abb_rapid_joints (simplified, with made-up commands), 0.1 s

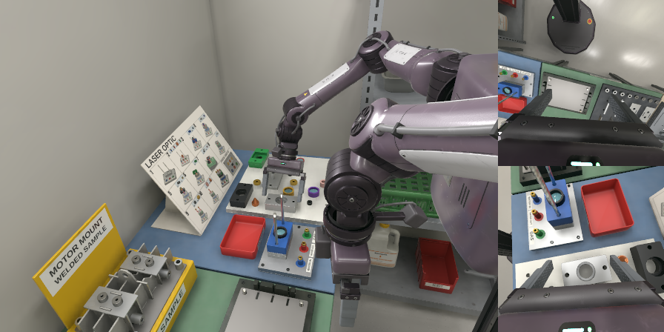R joints 89 74 -124 84 -40 29 -148, 455 -391 62, 13 48 -86, 96 -27 -1, 110. L joints 150 34 -129 139 -54 31 -172, 324 130 303, 0 0 -100, 0 100 0, 110. Torso joints 829. Base. Camera 387 491 782, 15 -82 -56, -99 -12 -9
T_ROB_R: MoveAbsJ [89.2,73.9,-124.3,84.4,-39.7,29.4,-148.2], v10, fine, tool0;
T_ROB_R: g_MoveTo 110.0;
T_ROB_L: MoveAbsJ [150.4,33.8,-129.4,138.8,-53.9,31.4,-172.1], v10, fine, tool0;
T_ROB_L: g_MoveTo 110.0;
Set_torso [829.1];
Set_base [0.0,0.0,0.0];

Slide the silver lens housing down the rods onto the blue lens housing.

T_ROB_R: MoveAbsJ [89.7,70.5,-126.0,78.8,-42.0,34.2,-155.6], v300, fine, tool0;
T_ROB_L: MoveAbsJ [150.5,33.8,-129.3,138.9,-53.9,31.4,-172.0], v10, fine, tool0;
Set_base [-0.1,-0.1,0.0];
